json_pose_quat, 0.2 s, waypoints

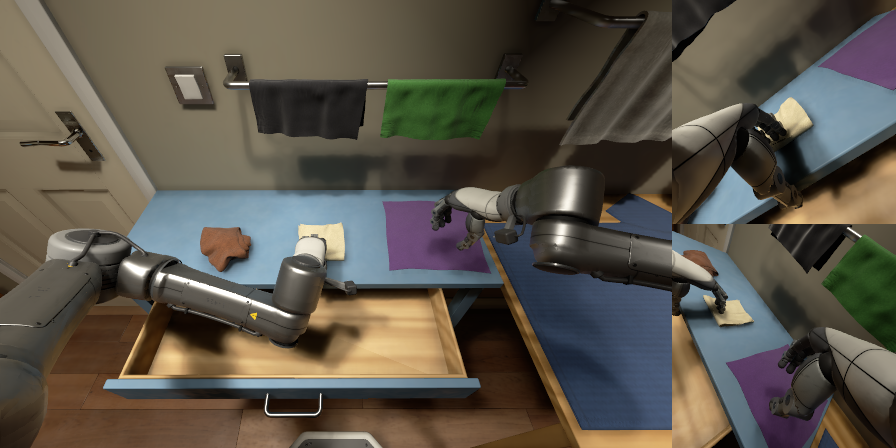R 530 -245 953, 7 4 -100, 86 50 8, 47, tips 13 19 134, 25 82 135, 6 83 135, -11 83 131. L 525 42 828, 20 1 -98, -98 0 -20, 88, tips 10 1 134, 25 -102 135, 7 -103 135, -12 -103 132. Base. Head 0 47. Camera 135 -2 1412, 68 0 -73, 0 -100 0
{"right": {"position": [0.530, -0.245, 0.953], "rotation": [0.021, 0.500, 0.865, 0.037], "gripper": 0.047, "thumb": [0.013, 0.019, 0.134], "index": [0.025, 0.082, 0.135], "middle": [0.006, 0.083, 0.135], "ring": [-0.011, 0.083, 0.131]}, "left": {"position": [0.525, 0.042, 0.828], "rotation": [0.072, -0.703, 0.704, -0.068], "gripper": 0.088, "thumb": [0.010, 0.001, 0.134], "index": [0.025, -0.102, 0.135], "middle": [0.007, -0.103, 0.135], "ring": [-0.012, -0.103, 0.132]}, "base": [0.000, 0.000, 0.000], "head": [-0.001, 0.820]}

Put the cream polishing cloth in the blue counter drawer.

{"right": {"position": [0.530, -0.246, 0.952], "thumb": [0.014, 0.019, 0.134], "index": [0.025, 0.081, 0.135], "middle": [0.006, 0.082, 0.135], "ring": [-0.011, 0.082, 0.131]}, "left": {"position": [0.520, 0.043, 0.827], "rotation": [0.076, -0.703, 0.703, -0.078], "gripper": 0.081, "thumb": [0.010, -0.002, 0.134], "index": [0.025, -0.097, 0.136], "middle": [0.007, -0.098, 0.135], "ring": [-0.011, -0.098, 0.132]}, "head": [-0.003, 0.821]}
